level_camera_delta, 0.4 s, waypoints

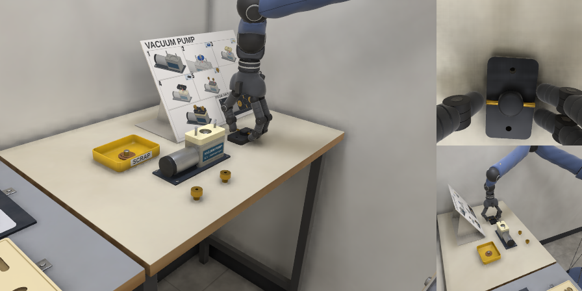R 96 416 1018, 0 100 0, 77 0 -64, 57, tips 0 -40 176, 15 39 177, -15 39 177. Base. Camera 444, 2 42 91, 100 -5 0

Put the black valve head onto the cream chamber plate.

R501505499500500500480t500517497i500487498m500487498 B500500500
